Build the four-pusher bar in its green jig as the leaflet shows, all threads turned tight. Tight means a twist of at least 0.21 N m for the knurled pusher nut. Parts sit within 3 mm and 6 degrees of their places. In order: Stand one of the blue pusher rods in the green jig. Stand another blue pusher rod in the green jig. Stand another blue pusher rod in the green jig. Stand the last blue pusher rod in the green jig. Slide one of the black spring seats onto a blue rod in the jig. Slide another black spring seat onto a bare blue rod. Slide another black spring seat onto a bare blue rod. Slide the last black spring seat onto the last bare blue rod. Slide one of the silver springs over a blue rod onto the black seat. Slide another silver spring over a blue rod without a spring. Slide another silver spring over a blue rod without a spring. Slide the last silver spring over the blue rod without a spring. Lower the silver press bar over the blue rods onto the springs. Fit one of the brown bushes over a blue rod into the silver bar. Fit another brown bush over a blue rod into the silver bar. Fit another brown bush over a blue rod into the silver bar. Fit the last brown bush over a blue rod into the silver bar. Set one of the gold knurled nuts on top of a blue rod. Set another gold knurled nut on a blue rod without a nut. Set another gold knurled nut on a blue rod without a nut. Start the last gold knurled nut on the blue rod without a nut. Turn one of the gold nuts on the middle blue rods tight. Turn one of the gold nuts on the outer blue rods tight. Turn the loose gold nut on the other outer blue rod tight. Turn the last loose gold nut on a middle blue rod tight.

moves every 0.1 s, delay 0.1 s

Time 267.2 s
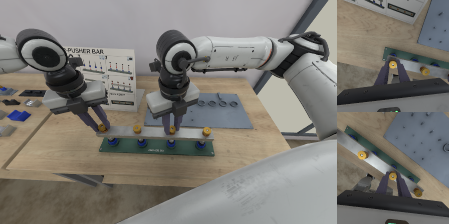C550 R499590311500600500597500525027e572532328 L438590313500600500599500516027e386513259 E480550

R500501500500554500500 L500502500500553500500
R500501500500553500500 L499502500500554501500
R500501500500553500500 L499502499500554501500e499507502
R500501500500553500500 L499502500500553500500
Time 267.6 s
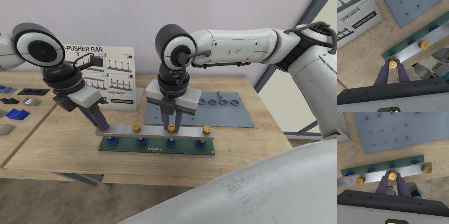C550 R499590311500600500585500447027e572529328 L438590313500600500579500439027e385515259 E480550

R500501500500554500500 L499502500500553501500e499505501
R500501500500554500500 L499502500500553501500
R500501500500553500500 L499502500500553501500
R499501500500553500500 L498502500500553500500e499504500
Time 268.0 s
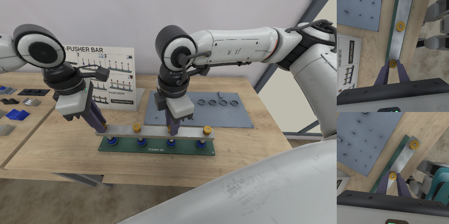C550 R499590311500600500519500402027e572528328 L438590313500600500510500401027e385518260 E480550

R499501500500553500500 L498502501500553500500
R500501500500553500500 L498502501500553501500
R500501500500554500500e502494499 L498502501500553501500e499504500
R500501500500554500500 L499502501500554500500
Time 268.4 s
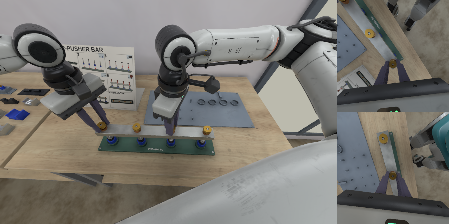C550 R499590311500600500442500419027e572526327 L438590313500600500435500424027e385520260 E480550

R500501500500553500500 L499502501500554500500
R499501500500553500500 L499502501500553500500e499504500
R500501500500553500500 L499502501500553500500
R500501500500554500500 L499502501500553501500
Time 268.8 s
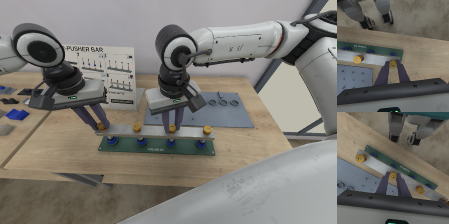C550 R499590311500600500401500486027e573525327 L438590313501600500400500496027e384522260 E480550

R500501501500550500500e500494499 L499502501500549501500
R500501501500531500500 L499502501500531500500
hold
hold
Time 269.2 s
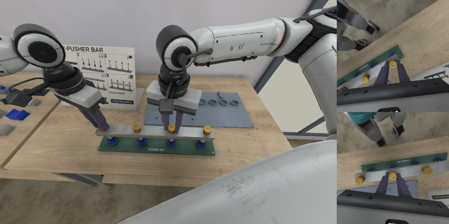C550 R499590311500600500406500534027e573523327 L438590313500600500409500542027e384524260 E480550

L500502501500500500500
hold
R500501500500500500510 L500502501501500500510
R500501500500500500508 L500501501501500500508
R500500500500496500500 L500500501500495500500
R500500501500477500500 L500500501500476500500e501495500
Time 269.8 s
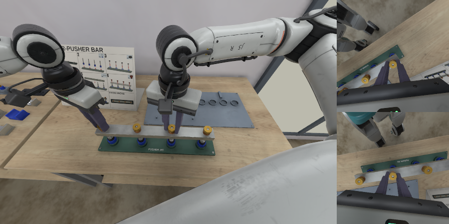C550 R499590311500600500406500534027e573523327 L438590313500600500409500542037e384524260 E480550

R500500501500457500500 L500500500500457500500
R500500500500448500500 L500500500500449500500
R499500500500446500500 L500500500500447500500e501495500
R499500500500446500500 L500500500500446500500
